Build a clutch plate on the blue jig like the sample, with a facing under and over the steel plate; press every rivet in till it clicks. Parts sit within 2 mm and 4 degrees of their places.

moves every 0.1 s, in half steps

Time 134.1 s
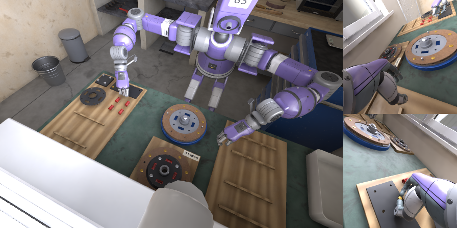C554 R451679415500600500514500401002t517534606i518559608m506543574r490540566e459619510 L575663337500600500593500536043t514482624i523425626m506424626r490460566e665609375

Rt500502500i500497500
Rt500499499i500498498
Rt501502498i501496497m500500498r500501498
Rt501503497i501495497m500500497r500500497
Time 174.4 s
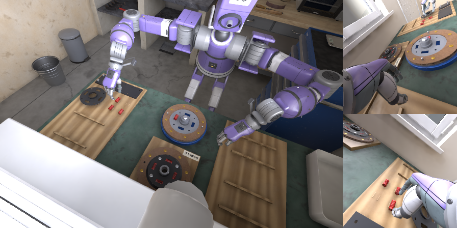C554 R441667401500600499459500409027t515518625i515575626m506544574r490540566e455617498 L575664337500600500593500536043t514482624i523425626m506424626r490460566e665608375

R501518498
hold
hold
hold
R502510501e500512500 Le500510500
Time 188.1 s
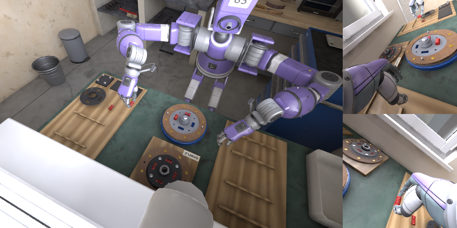C554 R468655377500600500458500409014t515526624i515565625m507544563r490542557e451618471 L575663337500600500593500536043t514482624i523425626m506424626r490460566e665609375

R613502477m500501499r500501499
R610500477e510492429
R613498477
R612500476
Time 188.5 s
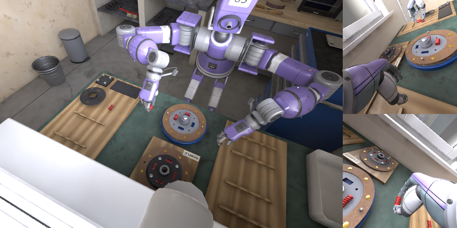C554 R491655373500600500458500409014t515526624i515565625m507545562r490543556e453617456 L575663337500600500593500536043t514482624i523425626m506424626r490460566e665609375

R615502476
R612500476498498499500e536494407
R613500477e546490405
R613498477e555492404
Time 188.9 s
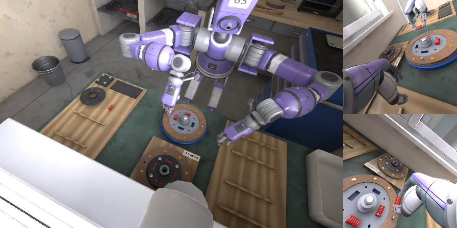C554 R515655368500600500459500409014t515526624i515565625m507545562r490543556e461616436 L575663337500600500593500536043t514482624i523425626m506424626r490460566e665609375

R610498477e568494405
R610502477e574494410
R598512479e572498424
R578528484
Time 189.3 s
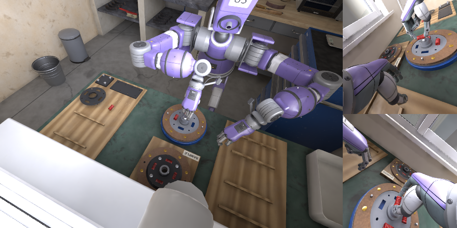C554 R536656363500600500459500409014t515526624i515565625m507545562r490543556e475615418 L575664337500600500593500536043t514482624i523425626m506424626r490460566e665609375

R549540490
R524540494
R508536499
R503528500
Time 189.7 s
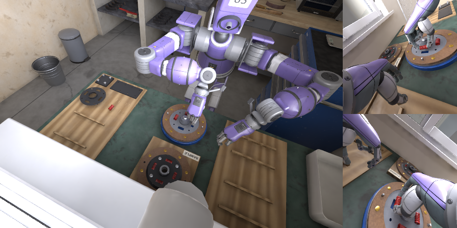C554 R541664362500600500459500409014t515526624i515565625m507545562r490543556e480619413 L575663337500600500593500536043t514482624i523425626m506424626r490460566e665609375

R500516500
hold
R499502502
hold
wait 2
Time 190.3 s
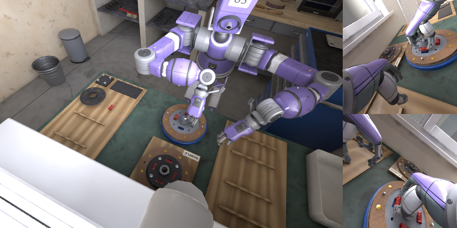C554 R541666362500600500459500409014t515526624i515565625m507545562r490543556e480621413 L575663337500600500593500536043t514482624i523425626m506424626r490460566e665609375

R500504497
R498508496
R498512496500502500500
R500512497
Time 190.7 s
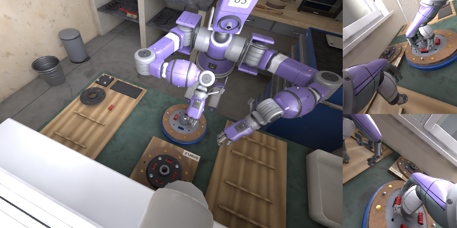C554 R541667362500600500458500409014t515526624i515565625m507545562r490543556e480622413 L575664337500600500593500536043t514482624i523425626m506424626r490460566e665609375

R501510498500502500500
R500508500500502500500
hold
hold
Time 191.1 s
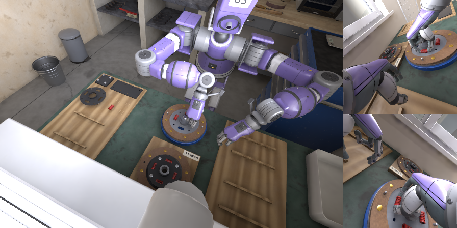C554 R541669362500600500458500409014t515526624i515565625m507545562r490543556e481623413 L575663337500600500593500536043t514482624i523425626m506424626r490460566e665609375

hold
Rt501504499i501496499
Rt500499500i500499500
Ri500501500
Rt500499500i500502500
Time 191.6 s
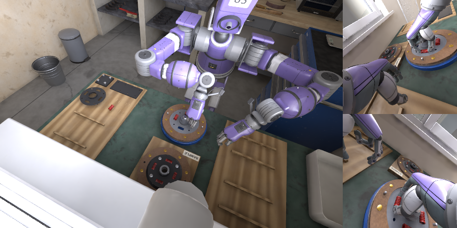C554 R541669362500600500458500409016t515524624i515566625m507545562r490543556e481623413 L575663337500600500593500536043t514482624i523425626m506424626r490460566e665609375

Rt500498500i500502500
Rt500497500i500503500
Rt500494500i500507500m500499504r500499504
Rt500496500i500507500m500498507r500498506
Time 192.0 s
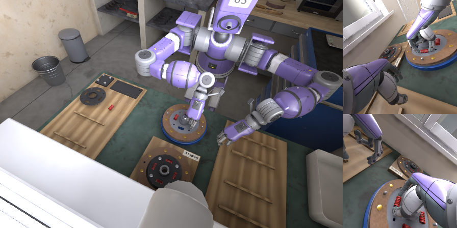C554 R541669362500600500458500409023t515520624i516571625m507544565r490542558e481623413 L575663337500600500593500536043t514482624i523425626m506424626r490460566e665609375

Rm500499508r500498507
Rt500499500m499500506r500499505
R500496500m499500505r500500504
R500486500
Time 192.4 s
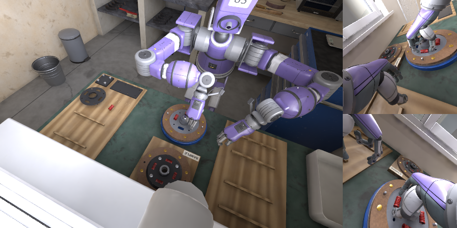C554 R541668362500600500458500409025t515519624i515575625m506543573r490541565e481623413 L575664337500600500593500536043t514482624i523425626m506424626r490460566e665609375

R498474499i500501500m500500502e501478498
R497464500
R482454505
R458448511
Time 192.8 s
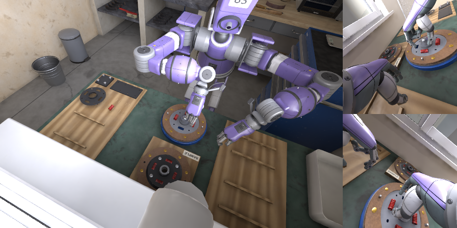C554 R538660362500600500458500409026t515519624i515576625m506543574r490541566e479618413 L575664337500600500593500536043t514482624i523425626m506424626r490460566e665609375

R432456517
R412478521
R399494524e427498583
R393500525e435500589
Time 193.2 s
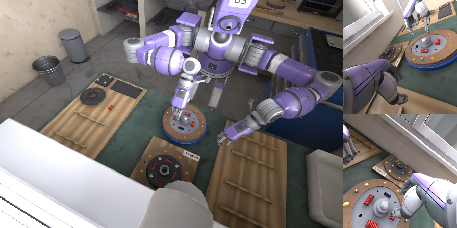C554 R520656367500600500458500409026t515519624i515576625m506543574r490541566e467616426 L575664337500600500593500536043t514482624i523425626m506424626r490460566e665609375

R393500525e437502596
R394500527e445506598
R395500525e458508593
R394498524e465504594
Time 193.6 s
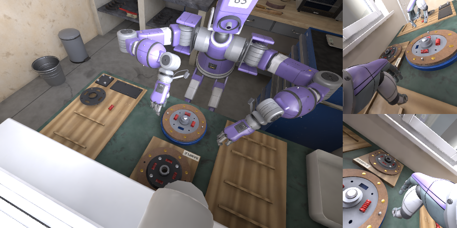C554 R498656372500600500458500409026t515519624i515576625m506543574r490541566e456617446 L575663337500600500593500536043t514482624i523425626m506424626r490460566e665609375

R395502525e472504593
R393500525e479502591
R395500525e486502583
R394500527e491504577
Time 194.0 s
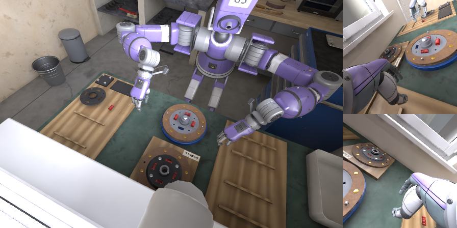C554 R476656377500600500458500409026t515519624i515576625m506543574r490541566e451617465 L575663337500600500593500536043t514482624i523425626m506424626r490460566e665609375

R395500525e495504570
R395500525e498500562
R393500525
R394502527500498500500
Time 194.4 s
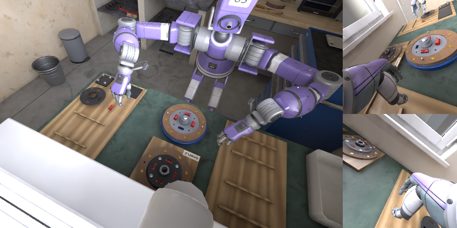C554 R454656382501600500458500409026t515519624i515576625m506543574r490541566e451618477 L575663337500600500593500536043t514482624i523425626m506424626r490460566e665609375

R398510525
R402524523
R423540518
R455548511
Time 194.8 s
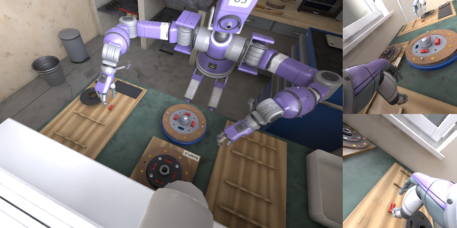C554 R436662387501600500459500409026t515519624i515576625m506543574r490541566e451619484 L575664337500600500593500536043t514482624i523425626m506424626r490460566e665609375

R483546504
R494536500
R500524500
hold
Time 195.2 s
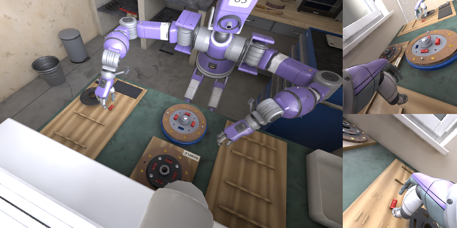C554 R435668387501600500459500409026t515519624i515576625m506543574r490541566e451620484 L575663337500600500593500536043t514482624i523425626m506424626r490460566e665609375

hold
hold
R500512500
R500522500
R500528500502502501500
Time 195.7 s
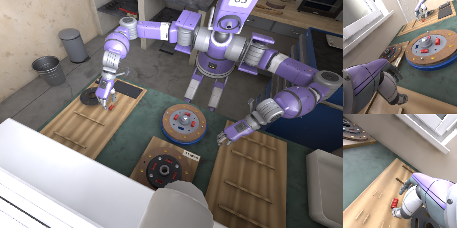C554 R435671387500600500458500409026t515519624i515576625m506543574r490541566e451621484 L575663337500600500593500536043t514482624i523425626m506424626r490460566e665609375

R500522500
R500518500499502502500
R500512500
hold
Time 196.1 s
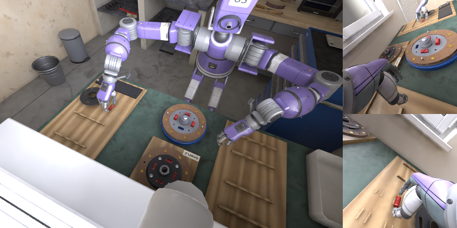C554 R435674387500600500457499410026t515519624i515576625m506543574r490541566e451622484 L575663337500600500593500536043t514482624i523425626m506424626r490460566e665609375

hold
hold
Rt500504500i500496500
R500500500
Rt500504500i500496500
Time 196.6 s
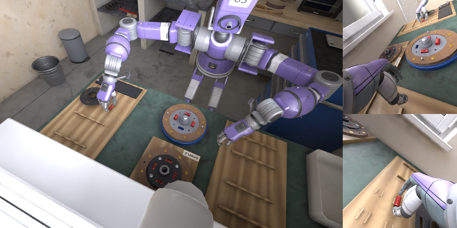C554 R435675387500600500457499410021t515522624i516572625m506543574r490541566e451622484 L575663337500600500593500536043t514482624i523425626m506424626r490460566e665609375

Rt500503500i500496500
Rt500503500
Rt500503500i499496500
Rt500503500i499496500
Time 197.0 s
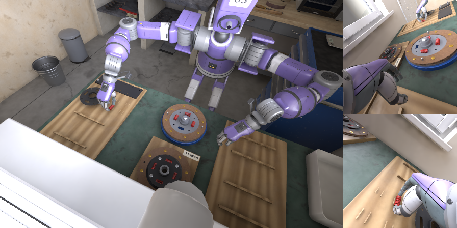C554 R435675387500600500457499410016t515525624i515568625m506543574r490541566e451622484 L575663337500600500593500536043t514482624i523425626m506424626r490460566e665609375

Rt500503500i500496500
Rt500503500i500495500
Rt500501500i500498500
Rt500505499i501494499m500500498r500500499
Rt500508498i501492497m500500497r500500497
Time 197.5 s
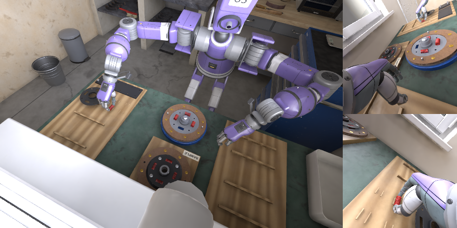C554 R435675387500600500457499410014t515526624i515566626m506543574r490541565e451622484 L575663337500600500593500536043t514482624i523425626m506424626r490460566e665609375

R500496500m500500497
R500484500t501509498i501491498m500500497r500500497
R500470500500492500500m500500497r500500497
R500458500500478500500m500500497
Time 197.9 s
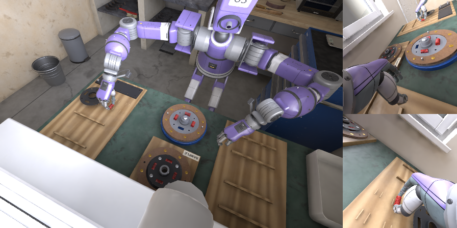C554 R435672387500600500459499409013t515527624i515565625m506544569r490541561e451621484 L575664337500600500593500536043t514482624i523425626m506424626r490460566e665609375

R507440498500468500500m500500497r500500497
R519420493500464500500
R543424484500462500500m500500497r500501497e496482483
R572454475501462498500
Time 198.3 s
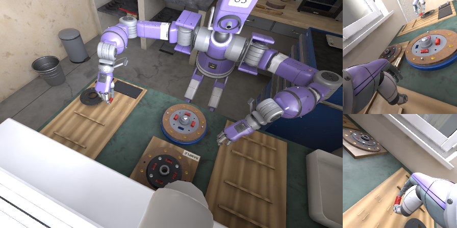C554 R439658386499600499482499402013t515527624i515565625m506544566r490541558e451619483 L575664337500600500593500536043t514482624i523425626m506424626r490460566e665609375

R591478469501464498500m500500497r500501498
R597494468500464500500
R601500466500464500500
R601502466500462500500m500502499r500501499
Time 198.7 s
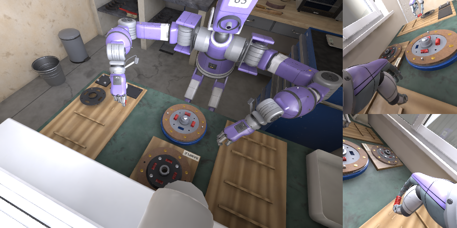C554 R459655379499600500509500400013t515527624i515565625m506544563r490542556e451618476 L575663337500600500593500536043t514482624i523425626m506424626r490460566e665609375

R598500467500464500500e501498448
R598498467501464498500e502496446
R598498467500464500500e505498443
R598500467498464499500e509502436
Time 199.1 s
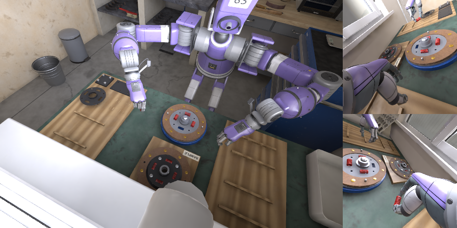C554 R480655372499600500535500406014t515527624i515565625m506545562r490543555e451618465 L575663337500600500593500536043t514482624i523425626m506424626r490460566e665609375

R598500467498464499500e513502431
R601500466501462498500e516502427
R600498465500462500500e521502425
R600500465498462499500e526502422
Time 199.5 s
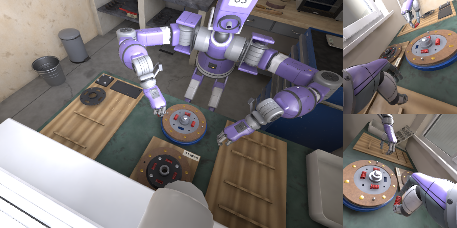C554 R500655365499600500558500419014t515527624i515565625m506545562r490543555e455618450 L575663337500600500593500536043t514482624i523425626m506424626r490460566e665609375

R600502465498464499500
R598502467500464500500
R587514470500464500500
R568530477501464498500
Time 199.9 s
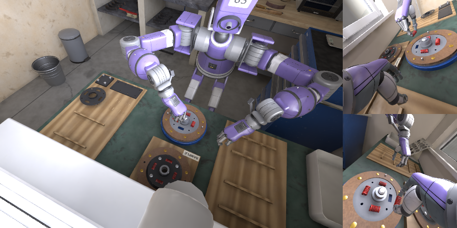C554 R520656358499600500578500437014t515527624i515565625m506545562r490543555e462620434 L575663337500600500593500536043t514482624i523425626m506424626r490460566e665609375

R542542486500464497500
R519540493498464499500
R507532498498470499500e512518486
R503524500e505506494
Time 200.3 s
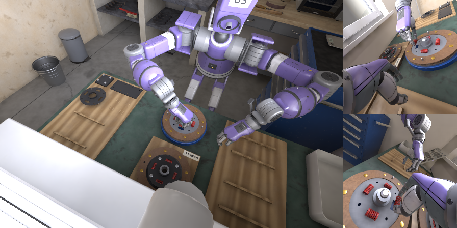C554 R526664356501600500591499458014t515527624i515565625m506545562r490543555e467625427 L575663337500600500593500536043t514482624i523425626m506424626r490460566e665609375

R500516500e501502498
Re500502500
hold
hold
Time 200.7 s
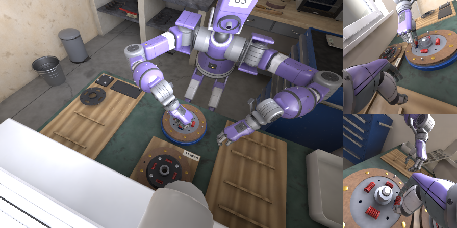C554 R526666356501600500591499459014t515527624i515565625m506545562r490543555e467626427 L575664337500600500593500536043t514482624i523425626m506424626r490460566e665609375

R497506500
R496514502
R497516500502502501500
R500510500
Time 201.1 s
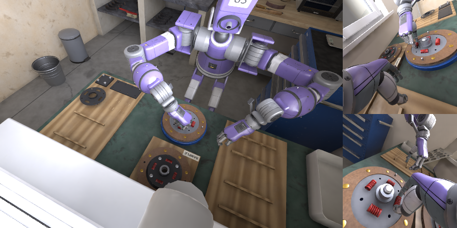C554 R525668357500600500591500458014t515527624i515565625m506545562r490543555e466627428 L575664337500600500593500536043t514482624i523425626m506424626r490460566e665609375

hold
R500504500
R500502500
hold
Rt501507499i501494499
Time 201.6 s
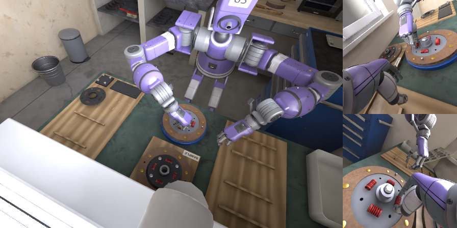C554 R526669357500600500591500458014t515527624i515565625m506545562r490543555e467627428 L575664337500600500593500536043t514482624i523425626m506424626r490460566e665609375

Rt500502500i500498500
Rt500499500i500501500
Rt500498500
Rt500498500i500501500
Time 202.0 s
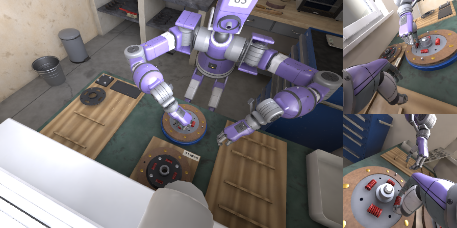C554 R526668357500600500591500458016t515525624i515567626m506546562r490543555e467627428 L575663337500600500593500536043t514482624i523425626m506424626r490460566e665609375

Rt500498500i500502500
Rt500495500i500506500m500499502r500499502
Rt500494500i500508500m500498506r500499505
Rm500498507r500498507
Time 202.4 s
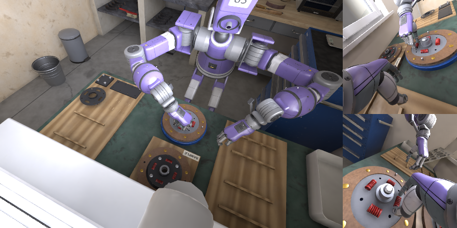C554 R526668357500600500591500458023t515521624i515573626m506544565r490542558e467627428 L575663337500600500593500536043t514482624i523425626m506424626r490460566e665609375

Rm500499507r500498506
Rm500500505r500499505
Rm500500504
R500498500r500500502
